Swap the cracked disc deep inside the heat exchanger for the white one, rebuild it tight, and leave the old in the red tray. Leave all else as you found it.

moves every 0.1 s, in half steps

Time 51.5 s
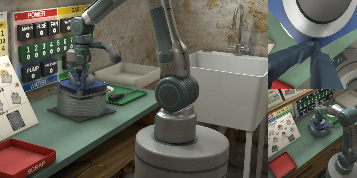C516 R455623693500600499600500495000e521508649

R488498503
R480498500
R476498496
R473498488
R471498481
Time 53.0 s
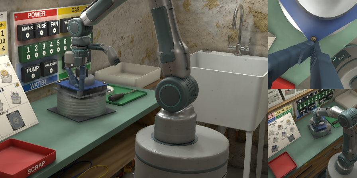C516 R454623684500600500600500495000e523507645

R504498535
R501498551
R502498545
R499498526
R493498510
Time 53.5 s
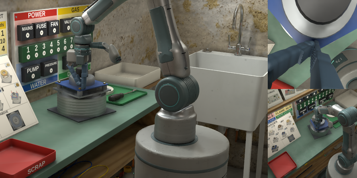C516 R455623693500600499600500495000e521508649

R488498503
R479498502
R473498497
R472498490
R471498481
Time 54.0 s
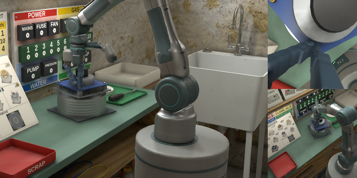C516 R450623694500600500600500495000e518509650

R479498464
R492496453
R512496457
R524498471
R527500484
